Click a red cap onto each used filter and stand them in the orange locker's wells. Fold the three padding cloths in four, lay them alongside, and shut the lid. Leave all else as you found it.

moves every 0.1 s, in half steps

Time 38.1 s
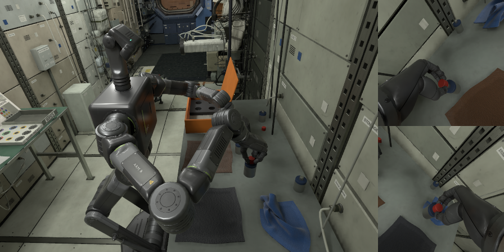C533 R549641403500600500598500518014t515532624i524564626m506558625r490543556l478542551e485613333 L555672481500600499405500532015t516470624i524441625m506439625r490457556l478458551e494638558

L498512500
L498512500
L498510500
L498508500
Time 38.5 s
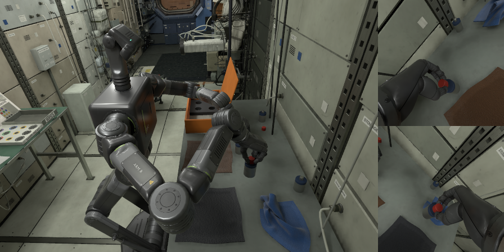C533 R549641403500600500598500518014t515532624i524564626m506558625r490543556l478542551e485613333 L555674481500600499405500532015t516470624i524441625m506440625r490457556l478458551e493638558

L498508500
L498508500
L498508500
L498508500
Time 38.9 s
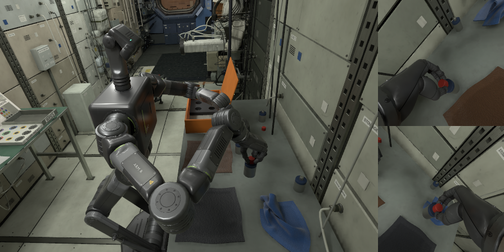C533 R549641403500600500598500518014t515532624i524564626m506558625r490543556l478542551e485613333 L555676481500600499405500532015t516470624i524441625m506440625r490457556l478458551e493639558

L498508500
L498508500
L498508500
L498508500
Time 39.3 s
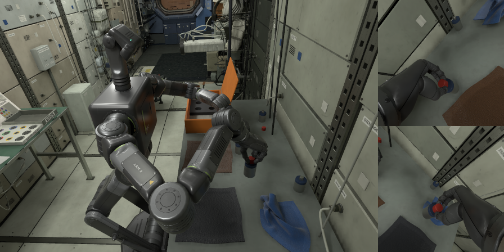C533 R549641403500600500598500518014t515532624i524564626m506558625r490543556l478542551e485613333 L555677481500600499405500532015t516470624i524441625m506440625r490457556l478458551e493640558

L498508500
L498508500
L498508500
L498508500
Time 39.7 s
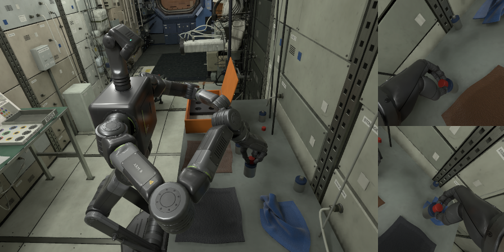C533 R549641403500600500598500518014t515532624i524564626m506558625r490543556l478542551e485613333 L555679481500600499405500532015t516470624i524441625m506439625r490457556l478458551e492640558

L498506500
L498508500
L498510500
L498512500
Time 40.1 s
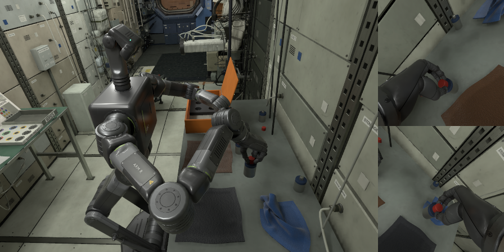C533 R549641403500600500598500518014t515532624i524564626m506558625r490543556l478542551e485612333 L555679481500600499405501532015t516470624i524441625m506440625r490457556l478458551e492640557

L498512500
L498514500
L498502500500500500500
hold
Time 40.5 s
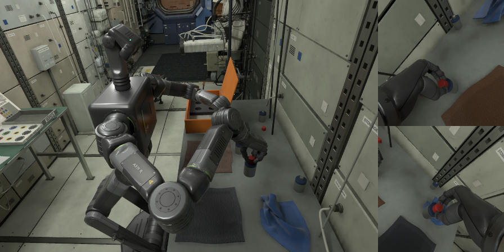C533 R549640403500600500598500518014t515532624i524564626m506558625r490543556l478542551e485612333 L555679481500600499405500532015t516471624i524442625m506440625r490457556l478458551e492640557

hold
hold
hold
hold
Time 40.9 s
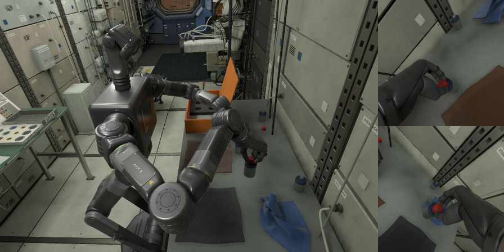C533 R549641403500600500598500518014t515532624i524564626m506558625r490543556l478542551e485613333 L555679481500600499405501532015t515471624i524442625m506440625r490457556l478458551e492640557

hold
L498492502t501476492i497511496m500513494
Rt503517494i498483493m500499500 L498480502t501477492
L498464500t500478492i497510496m500512494
L498452498t500479493
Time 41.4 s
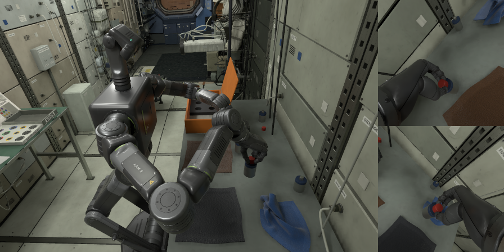C533 R550641403500600500598500518014t515532624i525563625m506558625r490543556l478542551e485613333 L555676481500600499405500532016t515471624i524441625m507440625r490457556l478458551e493639558

L496442500m499511495
L496436500i498509497
L496434500t502480494
L496434500502500500500
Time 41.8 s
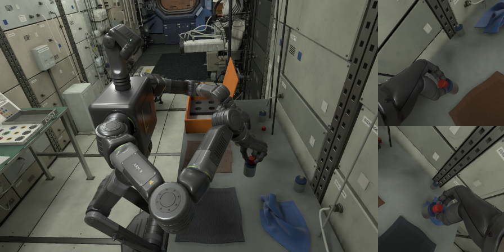C533 R549641403500600500598500518014t515532624i525563625m506558625r490543556l478542551e485612333 L555663481500600499405501532016t514471624i523441625m506439625r490457556l478458551e495635558

L494434502
L494434502
L494438500
L494444500500498502500
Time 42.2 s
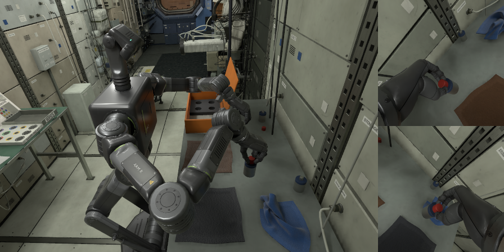C533 R549641403500600500598500518014t515532624i525563625m506558625r490543556l478542551e485612333 L554651481501600500405501532016t515471624i523441625m506439625r490457556l478458551e499630557

L496458500
L498470502e510476499
Rt505518494 L498484500
hold
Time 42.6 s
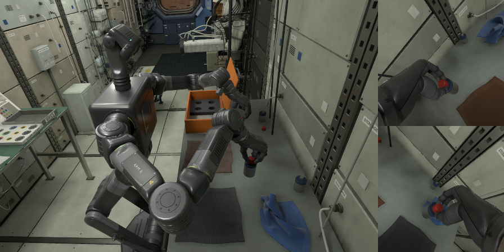C533 R549641403500600500598500518014t515532624i525563625m506558625r490543556l478542551e485613333 L554644481500600500405500531016t515471624i523441625m506439625r490457556l478458551e501626556

hold
hold
hold
hold
B499501500
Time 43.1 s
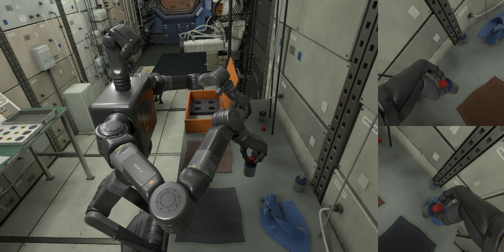C533 R549641403500600500598500518014t515532624i525563625m506558625r490543556l478542551e485613333 L553644481499600500405499531016t515471624i523441625m506439625r490457556l478458551e501626556

B497501500
L496500502 B496502500
B495503500
B494503500
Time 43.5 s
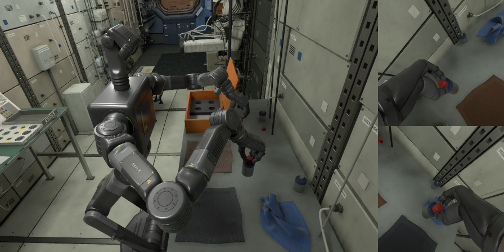C533 R548641404500600500598500518014t515532624i525563625m506558625r490543556l478542551e483612334 L551644482500600500405499531016t515471624i523441625m506439625r490457556l478458551e499625557

B493503500
B492504500
B491505500
B491505501
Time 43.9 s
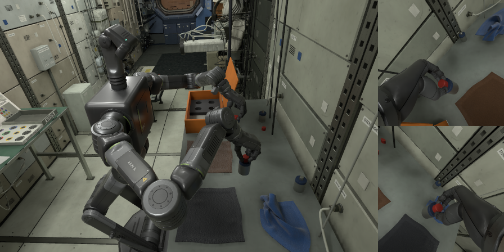C533 R544641406500600500598500518014t515532624i525563625m506558625r490543556l478542551e480612335 L548644484499600500405499531016t515471624i523441625m506439625r490457556l478458551e496626559

B491505501
B491505500
B491504500
B491504500
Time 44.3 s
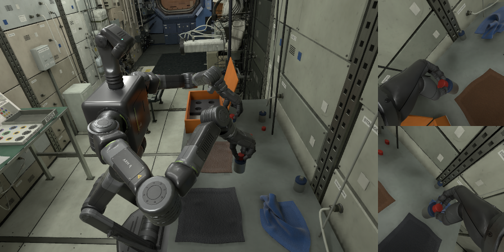C533 R541641408500600500598500518014t516532624i525563625m506558625r490543556l478542551e476612338 L544644487499600500405499531016t515471624i523441625m506439625r490457556l478458551e492626562

B492504500
B493504500
B494503500
B495503500
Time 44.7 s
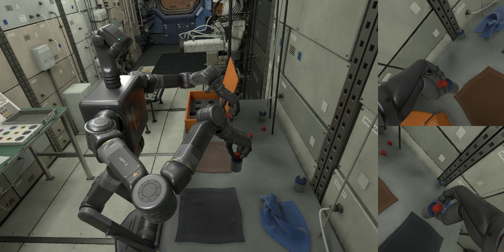C533 R538641410500600500598500518014t516532624i525563625m506558625r490543556l478542551e473613340 L541644489499600500405499531016t515471624i523441625m506439625r490457556l478458551e489626563

B496502500
B497501500
hold
B499501500
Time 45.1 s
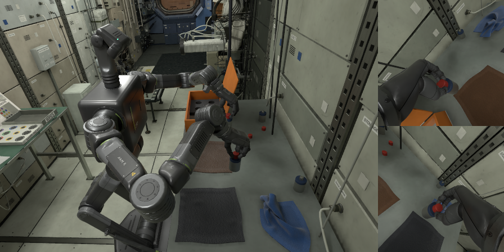C533 R537641411500600500598500518014t516532624i525563625m506558625r490543556l478542551e472613340 L540644489500600500405500531016t515471624i523441625m506439625r490457556l478458551e488626564

B499501500
B497502500
B496502500
B495503500
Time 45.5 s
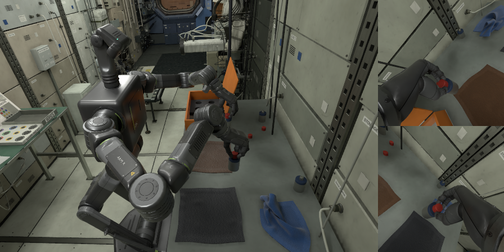C533 R535641412500600500598500518014t516532624i525563625m506558625r490543556l478542551e471613341 L539644490499600500405499531016t515471624i523441625m506439625r490457556l478458551e486626565

B494503500
B492504500
B492504501
B491504501
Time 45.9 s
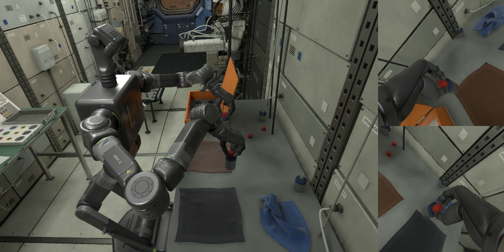C533 R532641414500600500598500518014t516532624i525563625m506558625r490543556l478542551e468612343 L536644492500600500405499531016t515471624i523441625m506439625r490457556l478458551e483626567

B491504500
B491505500
B491505500
B491505500
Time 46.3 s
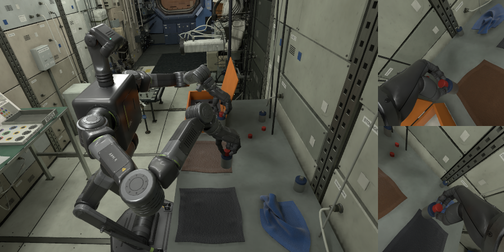C533 R528641416500600500598500518014t516532624i525563625m506558625r490543556l478542551e464612345 L532644494499600500405499531016t515471624i523441625m506439625r490457556l478458551e480626569

B492504500
B492504500
B493504500
B494503500
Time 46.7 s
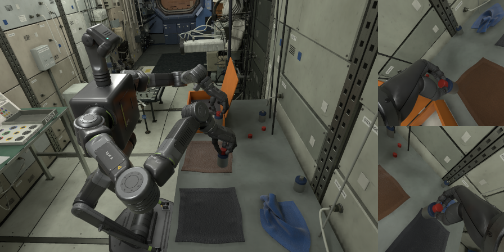C533 R525641418500600500598500518014t516532624i525563625m506558625r490543556l478542551e461613347 L529644496500600500405500531016t515471624i523441625m506439625r490457556l478458551e476626571

B495502500
B497502500
B498501500
hold
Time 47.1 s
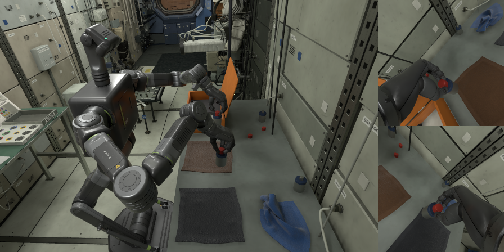C533 R524641419500600500598500518014t516532624i525563625m506558625r490543556l478542551e460612348 L528643497500600500405500531016t515471624i523441625m506439625r490457556l478458551e475626572

B499501500
B497502500
B495502500
B494503501
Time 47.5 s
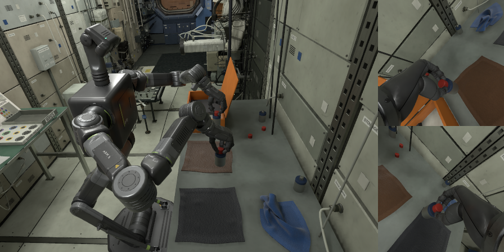C533 R523641419500600500598500518014t516532624i525563625m506558625r490543556l478542551e458613349 L526644498499600500405499531016t515471624i523441625m506439625r490457556l478458551e474626572

Li499508497 B492504501
B491505500
B491504500
B492504500
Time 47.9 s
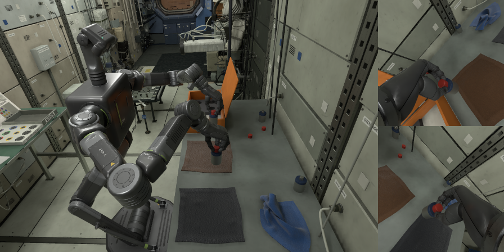C533 R519641422500600500598500518014t516532624i525563625m506558625r490543556l478542551e455612351 L522644500500600500405500531016t515471624i524441625m506439625r490457556l478458551e470626575

B493504500
B494504500
B495502500
hold
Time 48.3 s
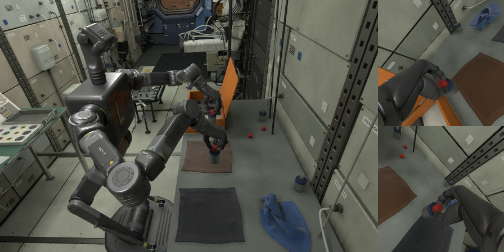C533 R517641423500600500598500518014t516532624i525563625m506558625r490543556l478542551e453612352 L521644502499600500405499531016t515471624i524441625m506439625r490457556l478458551e467625576

B498501500
B499506500
B499513500
Rt505518494i496483494 B499520500
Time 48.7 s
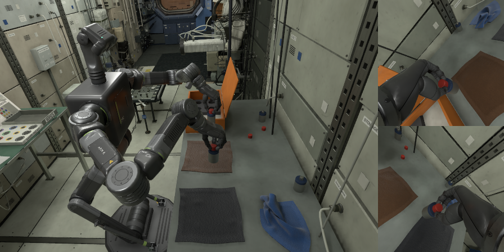C533 R517641426500600501598500518014t516532624i525563625m506558625r490543556l478542551e452612355 L520644504499600500405499531016t515471624i524441625m506439625r490457556l478458551e467625579

B499527500
B499534500
B498540500
B497545500
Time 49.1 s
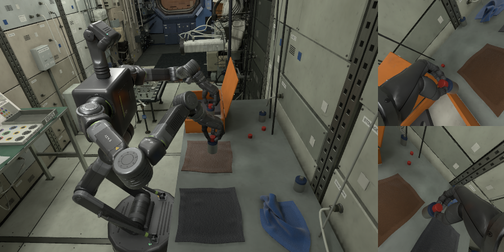C533 R517641442500600500598500518014t517532624i524564625m506558625r490543556l478542551e452612369 L520644520499600500405499531016t515471624i524441625m506439625r490457556l478458551e467625593

B497551500
B498555500
B497561500
B497563500
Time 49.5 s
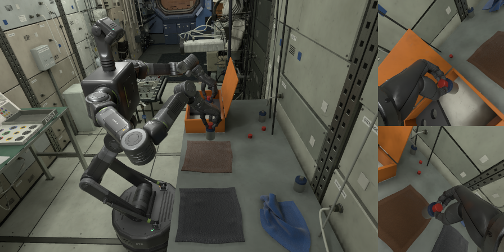C533 R516641467500600500598500518014t517532624i524564625m506558625r490543556l478542551e452612392 L520644545500600500405500531016t515471624i524441625m506439625r490457556l478458551e467625617

B497566500
B497567500
B497567500
Rt502518494 B496566500
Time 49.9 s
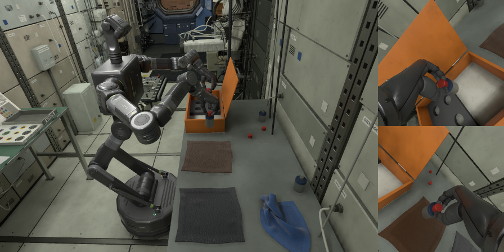C533 R517641496500600500598500518014t517532624i524564625m506558625r490543556l478542551e452613422 L521644574499600500405499531016t515471624i524441625m506439625r490457556l478458551e467626646

B496565500
B496563500
B496562500
B496558500
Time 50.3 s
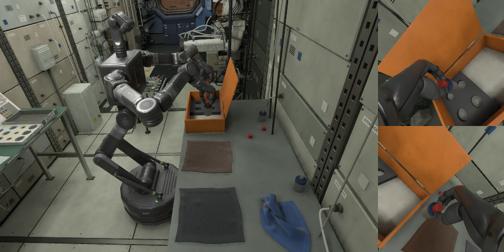C533 R517641523500600500598500518014t516532624i524564625m506558625r490543556l478542551e453612450 L521644602499600500405500531016t515471624i524441625m506439625r490457556l478458551e468626674

B497553500
B497549500
B497543500
Lt503480493m499512494 B498537500
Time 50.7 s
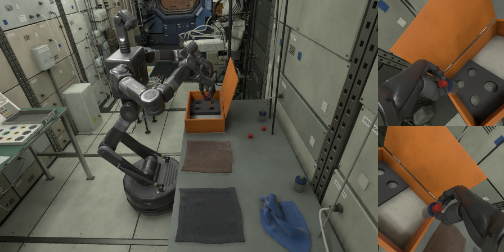C533 R517641544500600500598500518014t516532624i524564625m506558625r490543556l478542551e453613471 L521644623499600500405499531016t515471624i524441625m506439625r490457556l478458551e468626695

B498531500
B499524500
B499518500
Lt500481494i498509497m500511495 B500510500
